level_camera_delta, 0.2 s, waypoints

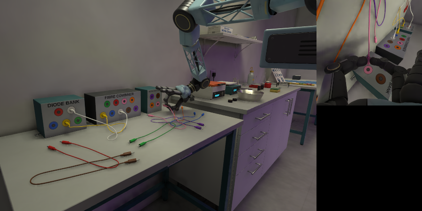R 54 276 1142, -81 53 -26, -42 -82 -39, 4, tips 0 -17 158, 30 126 155, 0 11 161, -30 123 158. Camera 330, 0 24 97, 100 -2 0

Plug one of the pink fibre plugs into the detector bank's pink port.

R489500512493497501496t500511493i500499500m500483490r500503497
